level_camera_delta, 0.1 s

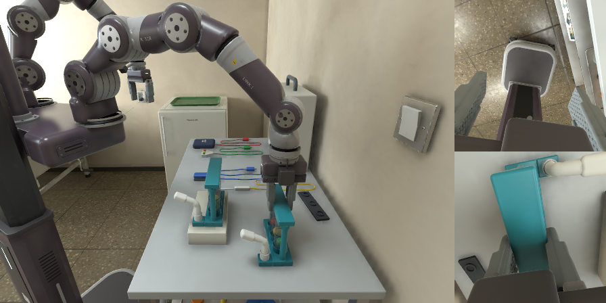R 122 359 505, 0 100 0, -100 0 0, 35. L -376 214 1096, 0 100 0, 86 0 -52, 94. Base. Camera 482, -1 40 92, 100 1 0

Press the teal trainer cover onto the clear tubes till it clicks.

R500505500500500500490 L500500500 B500500500
